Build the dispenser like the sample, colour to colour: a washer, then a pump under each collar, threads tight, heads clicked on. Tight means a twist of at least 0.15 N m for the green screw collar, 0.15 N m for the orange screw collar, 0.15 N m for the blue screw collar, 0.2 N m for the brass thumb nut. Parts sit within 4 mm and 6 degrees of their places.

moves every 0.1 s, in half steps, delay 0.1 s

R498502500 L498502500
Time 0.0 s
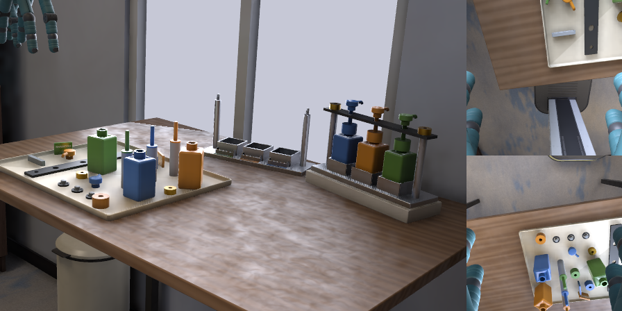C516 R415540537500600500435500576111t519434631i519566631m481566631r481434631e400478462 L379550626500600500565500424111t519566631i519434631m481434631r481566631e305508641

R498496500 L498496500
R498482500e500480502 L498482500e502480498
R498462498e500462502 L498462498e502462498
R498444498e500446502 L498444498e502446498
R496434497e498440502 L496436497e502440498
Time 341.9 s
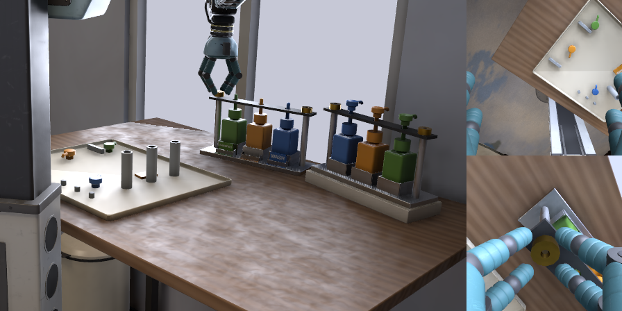C516 R497581672500600500584500554018t519482631i519517631m481518631r481482631e504506598 L383511648500600500600500492111t519566631i519434631m481434631r481566631e320468606

R498504498500336500500
R498506498500338500500
R498506498500364500500
R499504496500410500500
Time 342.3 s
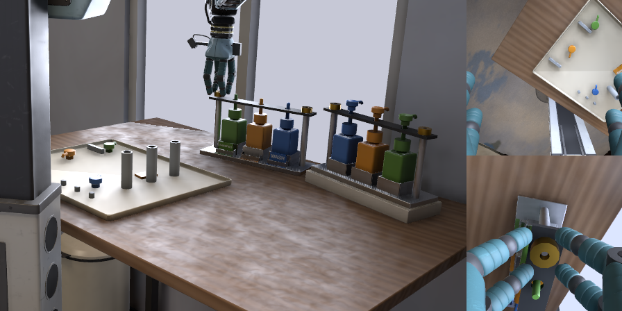C516 R497582672500600500513500599018t519482631i519517631m481518631r481482631e504506598 L384511648500600500600500492111t519566631i519434631m481434631r481566631e320468606

hold
hold
hold
hold
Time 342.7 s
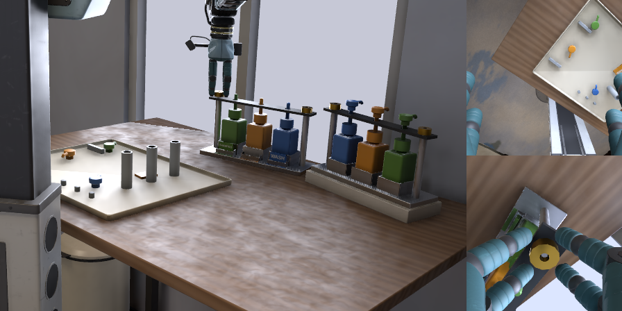C516 R497582672500600500494500600018t519482631i519517631m481518631r481482631e504506598 L384511648500600500600500492111t519566631i519434631m481434631r481566631e320468606

Rt500505500i500495500m500495500r500506500
hold
Rt500505500i500495500m500495500r500506500
Rt500505500i500495500m500495500r500506500
Rt500505500i500495500m500495500r500506500
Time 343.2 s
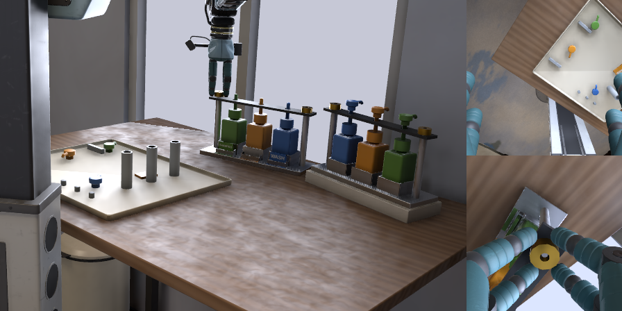C516 R497582672500600500494500600008t519488631i519512631m481513631r481488631e504506598 L383511648500600500600500492111t519566631i519434631m481434631r481566631e320468606

Rt500505500i500495500m500495500r500506500
Rt500505500i500495500m500501500r500506500
Rt500501499i500498499m500497498r500503498
R498500498500508500500t500505497i500492496m500490496r500509495
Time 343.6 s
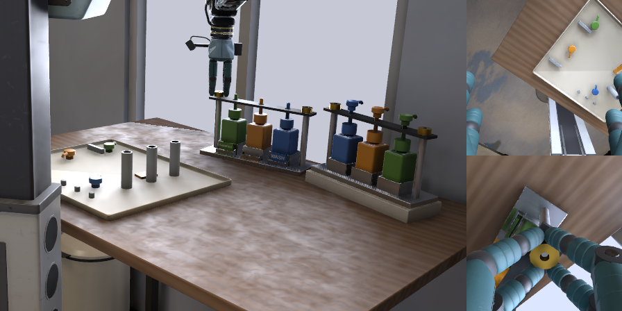C516 R497582672500600500494500600000t519493631i519508631m481511632r481493632e504506597 L384511648500600500600500492111t519566631i519434631m481434631r481566631e320468606

R498500498500550500500t500509494i500484491m500482491r500517490
R498500498500598500500t500511494i500482490m500482491r500518490
R498500498500636500500t500508496i500485492m500486493r500516492
R496500497500654500500t500507496i500486492m500487493r500514492
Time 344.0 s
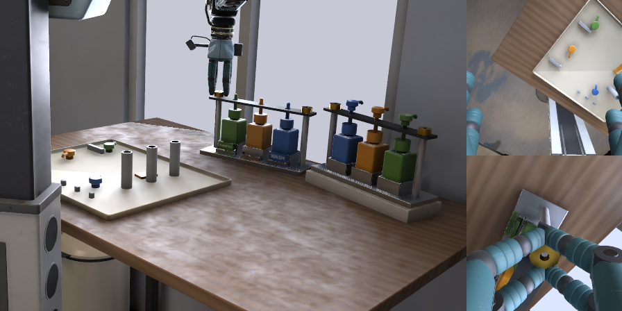C516 R497582672500600500523500597000t519497628i519503629m481504628r481498629e504507598 L384511648500600500600500492111t519566631i519434631m481434631r481566631e320468606

R496498497500660500500t499509496i500485491m500485492r500516491
R496500497500662498500i500484491m500484491r500517490e493492503
R496500497500664498500
R496500497500664498500t500510495
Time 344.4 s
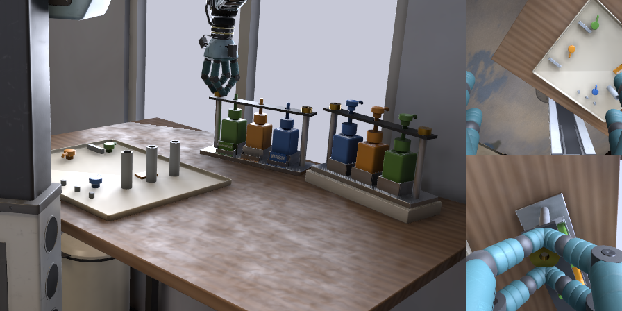C516 R497582672500600500589500545000t519496629i519503629m481504629r481498629e504506598 L384511648500600500600500492111t519566631i519434631m481434631r481566631e320469606

R498500498502664500500i500483490
R499500496502664500500m500483490
R499500496502664500500
R499500496500664500500
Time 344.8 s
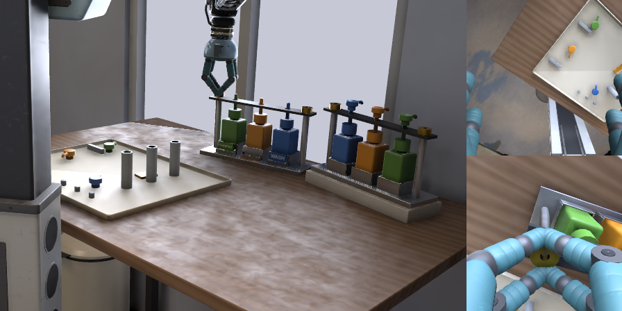C516 R497582672500600500591500459000t519497629i519503629m481505629r481498629e504506598 L384511648500600500600500492111t519566631i519434631m481434631r481566631e320469606

R499500496500662500500
R497500495500662500500
R497500495500662500500
R496500497500664500500
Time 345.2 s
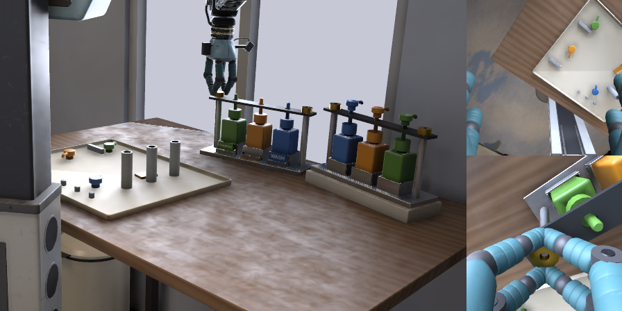C516 R497582672500600500525500403000t519497629i519503629m481504629r481498629e504506598 L384511648500600500600500492111t519566631i519434631m481434631r481566631e320469606

R496500497500664500500
R496500497500664500500
R497500495500664500500
R496500497500664500500
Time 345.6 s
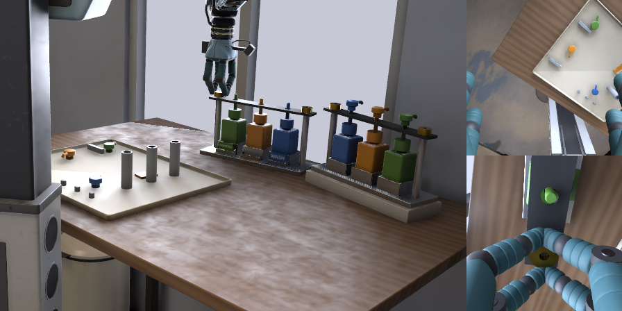C516 R497582672500600500432500427000t519496629i519503629m481504629r481498629e504506598 L384511648500600500600500492111t519566631i519434631m481434631r481566631e320469606

R498500498500664500500m500483491
R498500498500664500500
R499500496500662500500
R499500496500662500500
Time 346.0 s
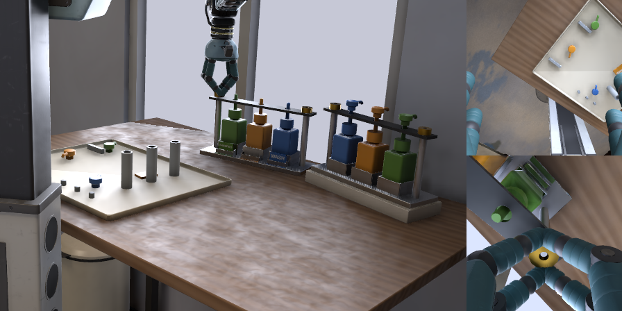C516 R497582672500600500400500496000t519496629i519503629m481504629r481498629e504507598 L384511648500600500600500492111t519566631i519434631m481434631r481566631e320469606

R499500496500664500500
R497500495500656500500
R497500495500614500500
R497500495500566500500
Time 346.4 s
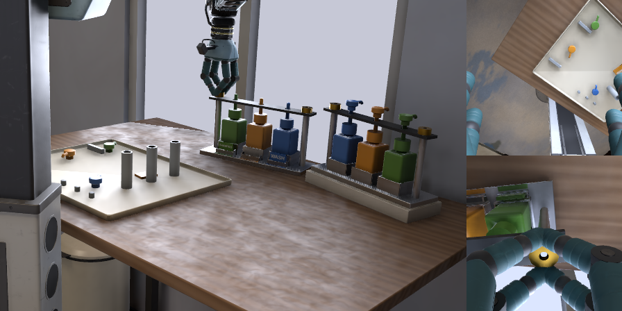C516 R497582672500600500438500578000t519496629i519503629m481504629r481498629e504507598 L384511648500600500600500492111t519566631i519434631m481434631r481566631e320469606

hold
hold
hold
hold
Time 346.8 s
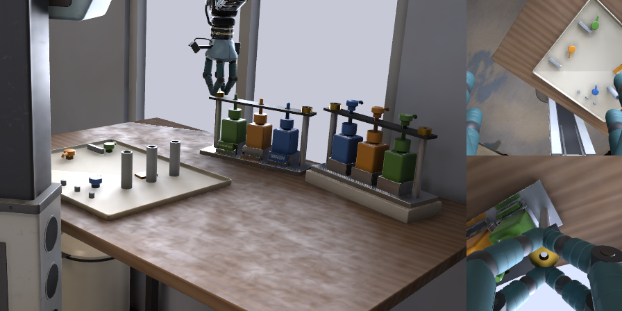C516 R497582672500600500448500585000t519496629i519503629m481504629r481498629e504507598 L384511648500600500600500492111t519566631i519434631m481434631r481566631e320469606

Rt499509496i500486492m500485492r500515491
Rt499500499i500497497m500496497r500503497
Rt499490501i500510501m500509501r500490501
Rt500487502i500515502m500513502r500485502
Rt500486502i500517503m500515502r500483502
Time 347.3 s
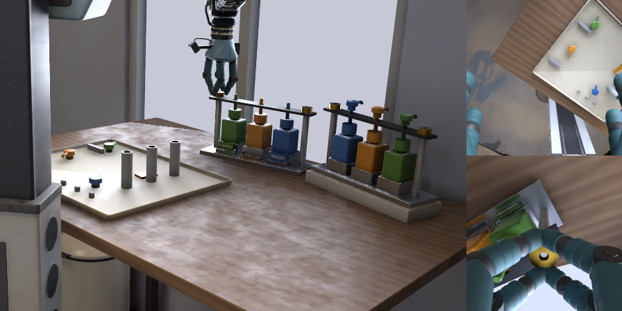C516 R497582672500600500448500585004t519488630i519509629m481510630r481492630e504507598 L384511648500600500600500492111t519566631i519434631m481434631r481566631e320469606

Rt500493501i500511502m500510502r500486502
Rt500498501i500504501m500504501r500493501
Rt500501500r500499500
R500500498500474500500i500499500m500499500r500502500
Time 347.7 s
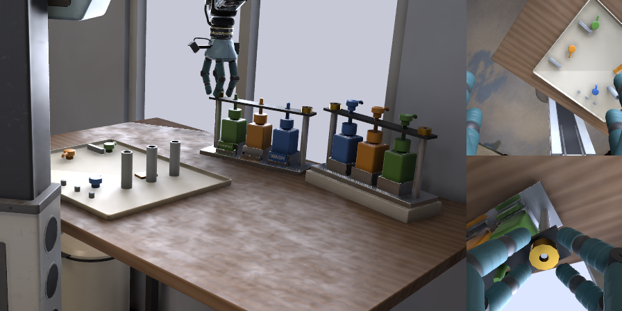C516 R497582672500600500448500585020t519482631i519519631m481519631r481480631e504507598 L383511648500600500600500492111t519566631i519434631m481434631r481566631e320469606

R500498498500426500500
R498496498502380500500r500502500
R499496496502352500500
R499496496500342500500
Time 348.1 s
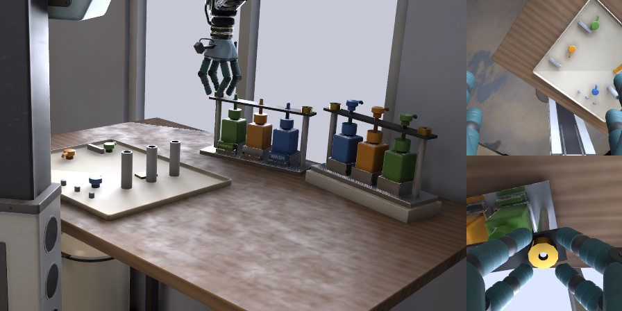C516 R497582672500600500413500549019t519482631i519518631m481518631r481482631e504507598 L383511648500600500600500492111t519566631i519434631m481434631r481566631e320469606

R501496496500338500500
R500498498500338500500
R498498498500336500500
R498500498500336500500e491492507
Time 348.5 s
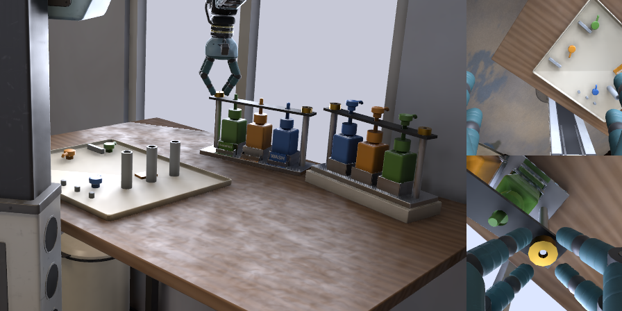C516 R497581672500600500407500464019t519482631i519518631m481518631r481482631e504506597 L384511648500600500600500492111t519566631i519434631m481434631r481566631e320469606

R499500496500336498500
R499500496500336500500
R499500496500336500500
R498500498500338500500
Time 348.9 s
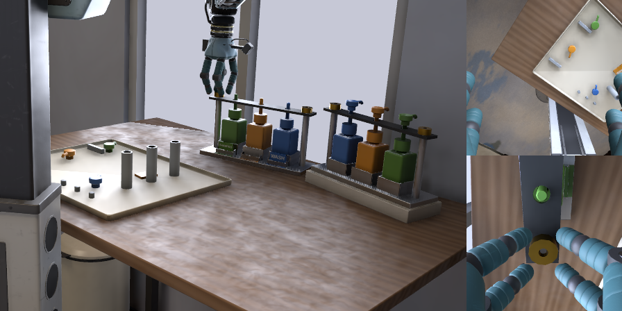C516 R497581672500600500470500405019t519482631i519518631m481518631r481482631e504505598 L384511648500600500600500492111t519566631i519434631m481434631r481566631e320468606

R500500498500338500500
R500500498500338500500
R501500496500336500500
R499500496502336500500
